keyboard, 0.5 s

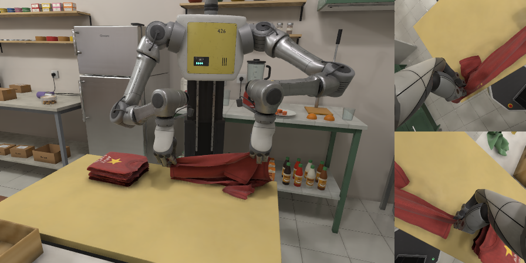R -84 386 834, 15 84 52, -22 54 -81, 0, tips 16 39 135, 25 53 135, 6 55 135, -11 51 132. L 214 342 795, 18 76 63, 20 -66 73, 0, tips 17 -41 135, 26 -54 136, 5 -54 135, -11 -51 132. Base. Camera 472, 1 31 95, 100 -2 0

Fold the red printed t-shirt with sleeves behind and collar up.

R> a2 f11 s4 i4 l1 L> a3 f11 s13 i2 l1
